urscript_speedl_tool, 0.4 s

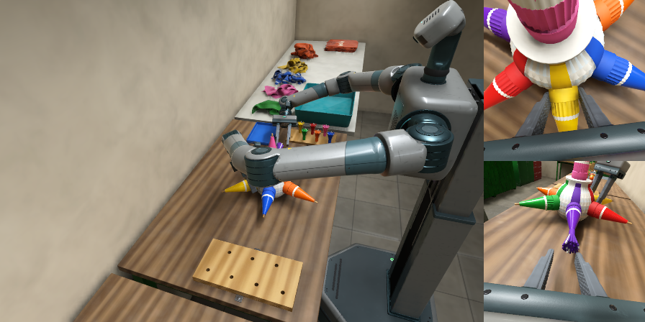R 167 865 1325, -17 47 -87, -98 0 19, 44. L -6 864 998, 24 97 8, 32 0 -95, 55. Base. Camera 930, -3 59 81, 100 5 0

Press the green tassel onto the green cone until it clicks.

speedl(in_tool([-0.003, -0.034, -0.079, 0.00, -0.60, -0.01]), a=5) # right
rq_move(149) # right
speedl(in_tool([0.000, 0.000, 0.000, 0.00, 0.00, 0.00]), a=5) # left
rq_move(157) # left
set_base([0.000, 0.000, 0.000])
